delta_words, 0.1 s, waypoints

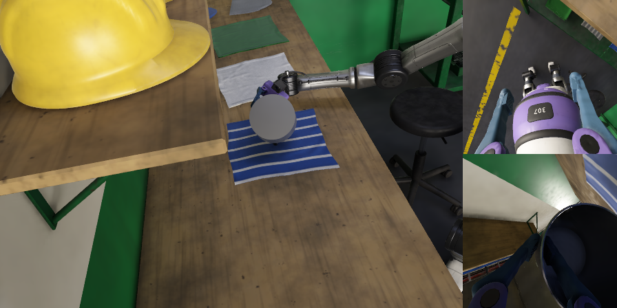R -32 675 983, -52 -23 -82, 67 49 -56, 2. L 576 509 588, 0 100 0, -77 0 63, 100. Camera 812, -11 65 75, 99 16 0

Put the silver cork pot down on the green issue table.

R left 2 up 26 near 36 tipaway 12 ccw 6 tipright 1 close 2 L right 0
